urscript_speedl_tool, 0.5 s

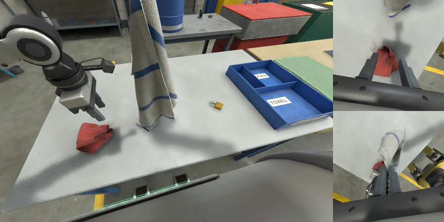R -44 -32 289, -9 99 5, 86 10 -50, 4. L -214 291 212, 2 100 3, 30 3 -95, 44. Base. Head -14 54. Camera 453, 0 81 59, 100 0 0

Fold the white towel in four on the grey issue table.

speedl(in_tool([0.206, -0.034, 0.110, -0.13, 0.27, -0.02]), a=5) # right
rq_move(255) # right
speedl(in_tool([0.225, -0.031, 0.060, 0.07, 0.11, -0.67]), a=5) # left
rq_move(153) # left
set_base([0.000, 0.000, 0.000])
set_head([0.00, 0.00])
